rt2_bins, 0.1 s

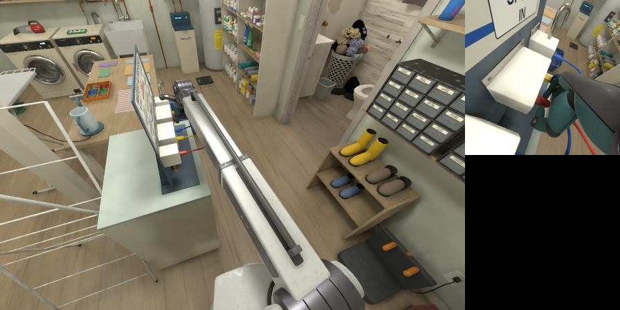R 782 457 1096, -25 22 -94, 95 25 -20, 5, tips 18 30 104, 18 66 105, 6 35 84, -9 30 76, -18 32 67. Base. Head 0 49. Camera 32 173 1682, 66 0 -75, 0 -100 0

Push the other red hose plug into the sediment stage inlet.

0 130 124 127 129 129 132 227 128 128 128 128 129 128 128 128 128 128 129 129 128 128 129 128 128 128 128 128
